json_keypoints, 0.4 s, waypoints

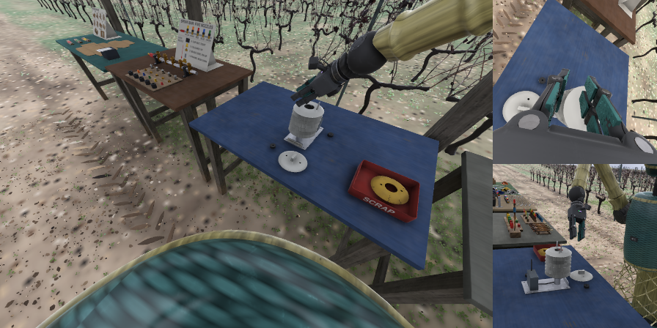R 735 76 261, 36 58 -73, 93 -24 27, 30. Base. Camera 121 30 557, 60 26 -76, 40 -92 0
{"arm": {"points": [690.9, 7.1, 348.9, 711.2, 82.3, 254.3, 758.2, 70.1, 268.0]}, "base": [0.0, 0.0, 0.000]}

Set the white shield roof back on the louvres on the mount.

{"arm": {"points": [678.3, -10.9, 372.7, 679.9, 49.0, 265.7, 727.6, 54.5, 281.4]}, "base": [-0.1, 0.0, 0.000]}
